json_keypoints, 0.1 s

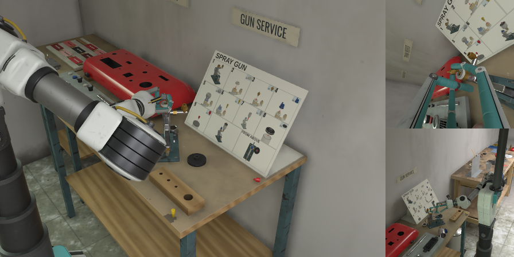R 538 -96 188, 84 49 -26, -22 -13 -97, 44, tips 0 54 154, 11 3 200, -12 16 200. Base. Camera -129 -1076 814, 53 65 -54, 78 -63 0
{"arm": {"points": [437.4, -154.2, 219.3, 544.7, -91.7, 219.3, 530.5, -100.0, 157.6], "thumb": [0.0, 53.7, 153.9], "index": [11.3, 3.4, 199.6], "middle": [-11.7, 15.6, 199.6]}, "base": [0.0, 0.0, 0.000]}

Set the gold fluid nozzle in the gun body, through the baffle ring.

{"arm": {"points": [437.4, -154.5, 219.6, 544.4, -92.1, 218.2, 530.8, -100.0, 159.1], "thumb": [0.0, 53.6, 154.7], "index": [15.3, 5.4, 199.6], "middle": [-13.7, 3.6, 198.6]}}
